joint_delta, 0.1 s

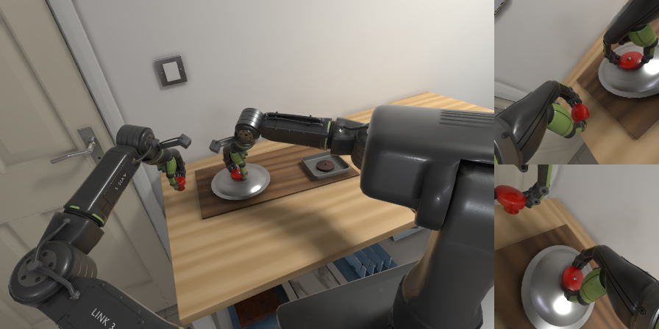R joints 106 -5 -95 49 84 -66 37, 624 102 52, 1 -3 -100, 94 35 0, 50, tips 15 12 124, 24 76 125, 7 78 126, -10 42 56, -22 42 51. L joints 109 50 -90 79 -91 71 -164, 598 283 92, 0 0 -100, -97 25 0, 32, tips 14 -22 124, 23 -69 125, 6 -69 125, -10 -43 56, -22 -42 51. Torso joints 222. Base. Camera -75 172 531, 83 -12 -55, -23 -96 -14

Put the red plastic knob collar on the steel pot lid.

R498500500500499501500504t500497500i499504500m500503500r500500500l500500500 L500500500500500500500485t501482496i499509497m500507498r500501501l500500500
